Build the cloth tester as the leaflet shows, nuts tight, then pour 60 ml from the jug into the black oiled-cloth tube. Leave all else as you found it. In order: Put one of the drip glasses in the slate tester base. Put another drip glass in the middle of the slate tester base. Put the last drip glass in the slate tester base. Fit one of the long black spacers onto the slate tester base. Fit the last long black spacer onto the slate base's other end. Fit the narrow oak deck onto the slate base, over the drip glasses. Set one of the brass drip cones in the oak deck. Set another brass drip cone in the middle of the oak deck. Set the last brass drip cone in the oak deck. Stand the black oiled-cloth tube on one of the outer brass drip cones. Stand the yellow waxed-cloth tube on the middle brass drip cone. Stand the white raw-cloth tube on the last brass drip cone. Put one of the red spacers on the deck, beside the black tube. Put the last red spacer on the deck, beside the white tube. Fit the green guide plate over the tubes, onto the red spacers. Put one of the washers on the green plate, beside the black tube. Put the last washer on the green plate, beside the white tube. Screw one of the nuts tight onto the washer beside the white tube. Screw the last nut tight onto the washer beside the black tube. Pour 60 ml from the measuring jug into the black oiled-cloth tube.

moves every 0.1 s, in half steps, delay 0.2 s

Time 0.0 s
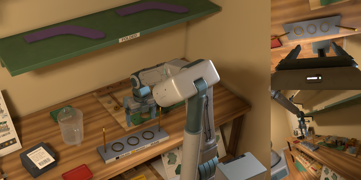C537 R502789576500600500590500543110e548686516

hold
R503488504
R508470511
R523450531500498500500
R540440556502496502500
R553438576502496502500
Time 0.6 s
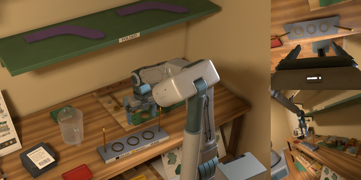C537 R503784578500600500590500544110e549686515

R561444585502496502500
R564450591502496500500
R566454592504496499500
R566456594504494501500
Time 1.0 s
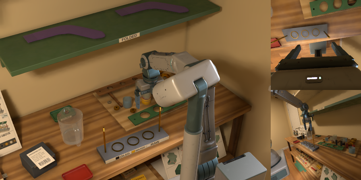C537 R515772595499600501589500546110e550686518

R566458592
R566460594502496502500
R566462594504494501500
R564462589
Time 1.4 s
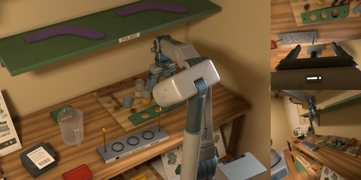C537 R528763613498600503587501549110e550688528

R558462578504496499500
R542466558502498500500
R526470536502498502500
R511478516
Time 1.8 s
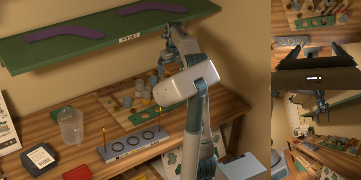C537 R539756629497600505586500552110e550692539

hold
hold
hold
hold
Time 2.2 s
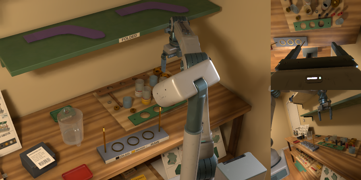C537 R541753631496600506585500552110e550692541

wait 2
R498520500
R494542503
R481570507
R466586514498500498500
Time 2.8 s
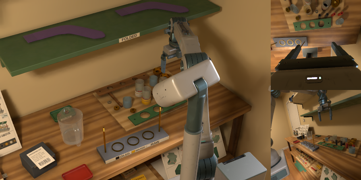C537 R541756631496600506585500552110e550692541

R448594519
R437594525498500498460
R431590526500500498460
R430586528498500498460
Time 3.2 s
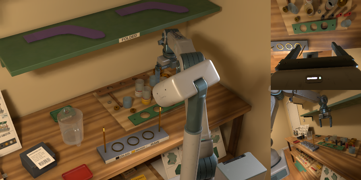C537 R533773634497600504585500552110e548695546

R426582529498500500488
R422578531498498500500
R414568533
R407554536498500498500
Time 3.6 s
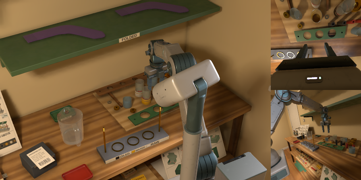C537 R516792641498600502585500553060e538705559

R401540539498500498500
R399530539498500498500
R407524536
R420524530500500498500
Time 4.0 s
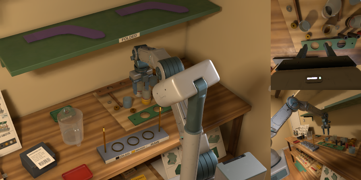C537 R500800647499600501585500553060e530714567

R447524521
R469522511
R491512506
R498506500
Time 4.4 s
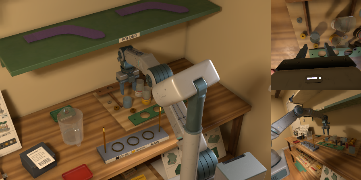C537 R485805653501600500585499553060e520728575

R500500500
R500500500498500500500
hold
hold
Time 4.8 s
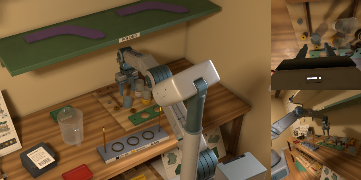C537 R485806653500600500585499553060e520729575

hold
hold
R500514502
R498530502
R499552504
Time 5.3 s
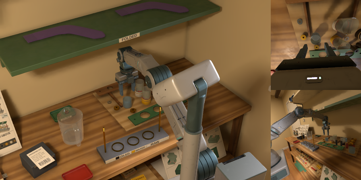C537 R485806653500600500585500553060e520730576

R497562505
R498562502
R498552502502500502500
R500538500
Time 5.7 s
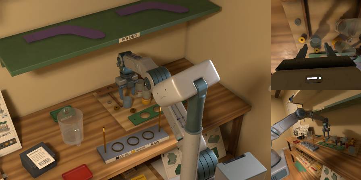C537 R484817654500600499585500553060e519734578

R502526500
hold
R500504500
hold
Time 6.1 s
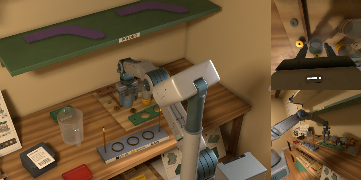C537 R484824654500600500585500553060e519736579

R500500500500500500484
hold
hold
hold
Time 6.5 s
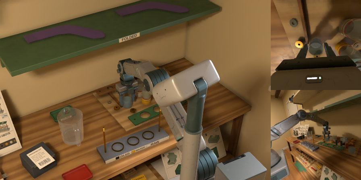C537 R484824654500600500585500553046e519736579

R500500500500500500497
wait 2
R499480496
R498458488500498500500
R491438461500492500500
R482432430500486500500
R476432407500482500500
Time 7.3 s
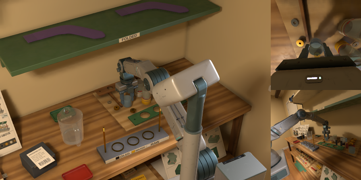C537 R484819653500600500584500554047e519730576

R475438399500480498500
R477444396498480498500
R474444395498480500500
R474442395498482500500
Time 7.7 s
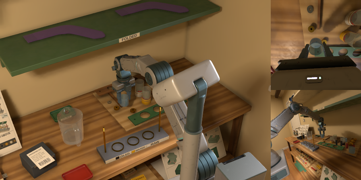C537 R479806634500600501577499564047e520714561

R474442395500480500500
R475444397500480498500
R474446395500480500500
R474446395498480500500
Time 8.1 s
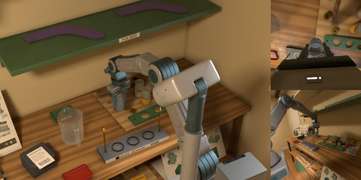C537 R474795613500600501568500574047e524702547

R474446395498480500500
R475446397498480498500
R474448395500480500500
R474452393500480500500
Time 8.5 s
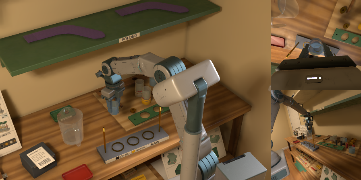C537 R469784592500600500557500582047e529694533

R475456389500480500500
R473464389498480498500
R473472389498480500500
R474480395498480500500
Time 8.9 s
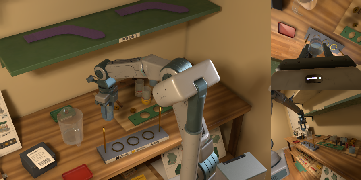C537 R464775570500600501545499589047e534689522

R479484408500482500500
R485486434500486500500
R489488459500492500500
R495492481
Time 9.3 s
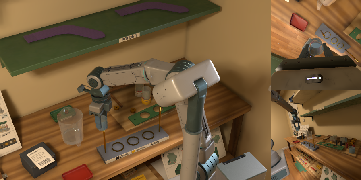C537 R460771552500600500534500594047e536688517

hold
hold
hold
hold
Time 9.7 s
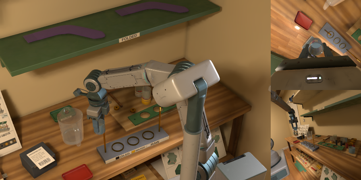C537 R459770547500600500530500595047e537687515

B499500499
B494500493
B483500481
R502498500 B469501466
B456502452
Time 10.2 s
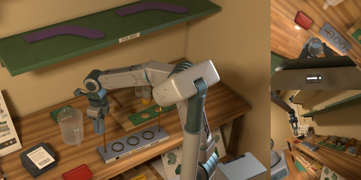C537 R459770547500600500531500595047e537687515

B446503441
R502498500 B438504434
B433504429
R502498500 B430505427
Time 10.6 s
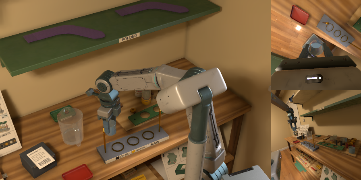C537 R472770544500600500542500591047e546687503

B431505427
B434504430
B441504438
B449503447
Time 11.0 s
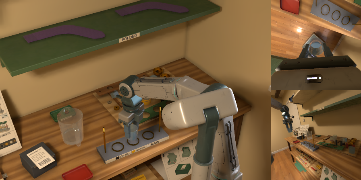C537 R498769534500600500562500579047e561687475

B459502456
B471501472
R498502500 B485501485
R496502501 B500501491
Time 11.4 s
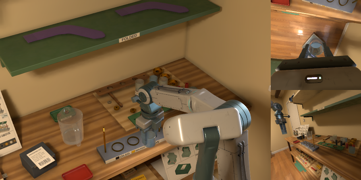C537 R511769526500600501572500570047e565687461

B516500484
R501500504 B532500466
B546498446
B557497434
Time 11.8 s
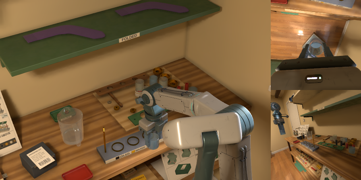C537 R513770525500600501574499568047e566687460

R503500504 B562496428
B563496430
B559496433
R502498498 B552497443
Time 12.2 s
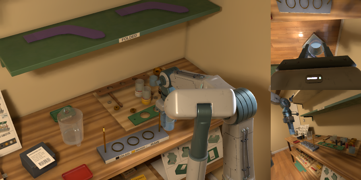C537 R533770556500600500583500555047e575687482

B539498457
B524499474
R497498494 B510499492
R495498495 B504499507
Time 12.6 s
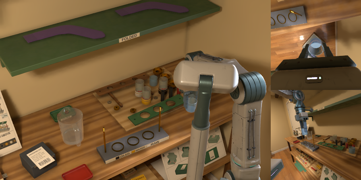C537 R561770584500600500592500540047e589687504

B506499520
B512499531
R500500502 B518500542
R498500500 B522500551
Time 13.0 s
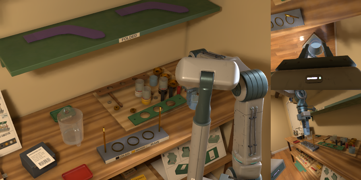C537 R559769585500600500591499542047e588687507

B526501560
B529501567
B533501575
R498500500500498500500 B535502580
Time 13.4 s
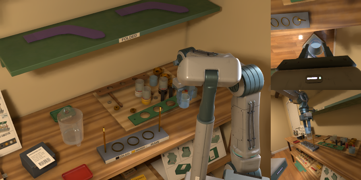C537 R546770588500600500584500554047e586687516

B537502587
B538503591
B539503592
B539503592
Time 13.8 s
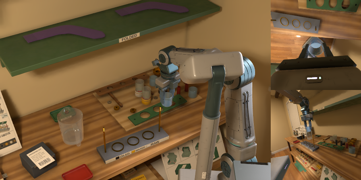C537 R525770590500600500570500571047e580687528

B539503590
B538503588
B537503585
B534503579
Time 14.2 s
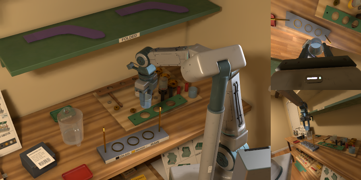C537 R505770587500600500553500585047e573687537

B531503571
B527502563
R502500500 B524502553
B520502543
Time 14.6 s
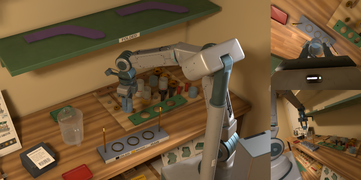C537 R485770579500600500534500594047e562687545

B516501533
B510501521
R502498502 B505501511
R502498502500502500500
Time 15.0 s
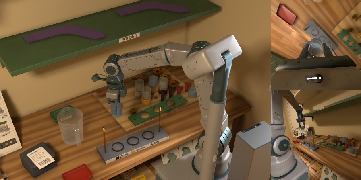C537 R474770573500600500521500598047e556687549

hold
hold
R500520500 B500500500
R500542500
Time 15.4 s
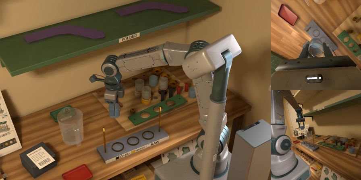C537 R473770572500600500520500598047e555687550

R500574500
R500596502
R498612502
R498612502
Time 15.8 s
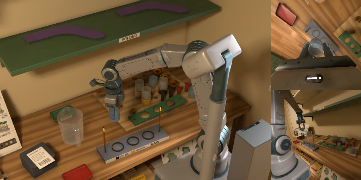C537 R473777572500600500520500598047e552688551

R498604502
R500590502
R500564500
R500540500
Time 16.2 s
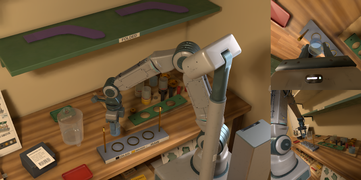C537 R473799573500600500520500598047e543692555

R500518500
hold
R500500500
hold
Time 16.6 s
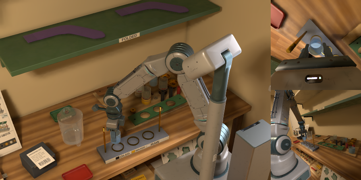C537 R472809573500600500520500598047e538694558

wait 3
R506516499
R510532500498502502500
R512542500
R510536500
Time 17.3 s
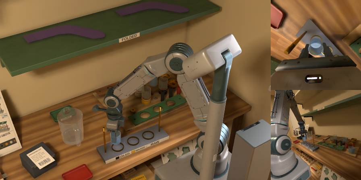C537 R473811573500600500520500598047e538694558

R506528499
R502520498
R500514500
R500510500
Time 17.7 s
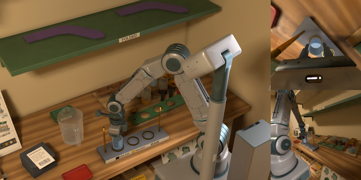C537 R475819573499600500521500598047e534696560

hold
hold
hold
hold
